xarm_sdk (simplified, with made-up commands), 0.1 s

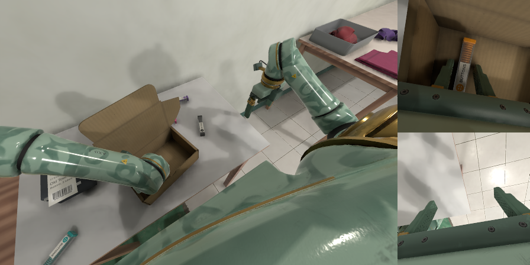R 349 -449 107, -3 0 -100, 0 -100 0, 110. L 370 29 18, 39 11 -91, 24 -97 -1, 38. Base. Camera 143 -37 536, 46 -29 -84, -53 -85 0
right.set_servo_cartesian([349.3, -449.0, 106.8, -180.0, 2.0, 0.1])
right.set_gripper_position(850)
left.set_servo_cartesian([369.8, 28.5, 18.2, -179.5, -24.0, 13.8])
left.set_gripper_position(296)
base.move(0.0, 0.0, 0.0)

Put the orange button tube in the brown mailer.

right.set_servo_cartesian([356.4, -464.8, 109.1, -187.9, 1.9, 4.8])
right.set_gripper_position(541)
left.set_servo_cartesian([369.3, 29.0, 32.8, -179.5, -24.0, 12.8])
base.move(0.0, 0.2, 0.0)
